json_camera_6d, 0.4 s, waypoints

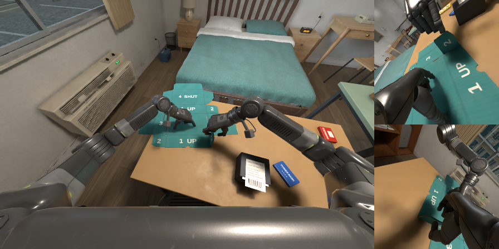R 130 53 605, 0 58 82, -100 -7 5, 16, tips 17 25 107, 17 69 108, 6 44 74, -10 40 66, -22 39 60. L -12 11 722, 1 56 83, -99 14 -8, 73, tips 15 15 122, 15 -104 124, 6 -44 75, -10 -40 66, -21 -39 60. Base. Head 0 54. Camera 1410, 0 -57 -82
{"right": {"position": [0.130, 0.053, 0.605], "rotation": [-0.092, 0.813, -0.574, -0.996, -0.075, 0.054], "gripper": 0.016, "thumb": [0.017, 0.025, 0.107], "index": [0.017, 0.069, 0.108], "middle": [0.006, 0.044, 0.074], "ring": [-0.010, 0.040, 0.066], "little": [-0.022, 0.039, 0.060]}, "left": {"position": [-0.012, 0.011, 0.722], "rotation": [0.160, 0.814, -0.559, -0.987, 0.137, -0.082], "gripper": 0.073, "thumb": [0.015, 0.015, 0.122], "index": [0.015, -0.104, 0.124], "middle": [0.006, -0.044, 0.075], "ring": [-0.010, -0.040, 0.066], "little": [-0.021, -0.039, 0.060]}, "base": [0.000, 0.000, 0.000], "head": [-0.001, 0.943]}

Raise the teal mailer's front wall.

{"right": {"position": [0.132, 0.075, 0.631], "rotation": [-0.093, 0.813, -0.575, -0.996, -0.075, 0.054], "gripper": 0.008, "thumb": [0.017, 0.031, 0.107], "index": [0.017, 0.063, 0.108], "middle": [0.006, 0.044, 0.075], "ring": [-0.010, 0.040, 0.067], "little": [-0.021, 0.039, 0.060]}, "left": {"position": [-0.015, 0.022, 0.733], "rotation": [0.162, 0.810, -0.564, -0.987, 0.132, -0.094], "gripper": 0.059, "thumb": [0.015, 0.008, 0.123], "index": [0.016, -0.091, 0.127], "middle": [0.006, -0.044, 0.075], "ring": [-0.010, -0.041, 0.066], "little": [-0.021, -0.039, 0.060]}, "base": [0.000, 0.000, 0.000], "head": [0.000, 0.943]}
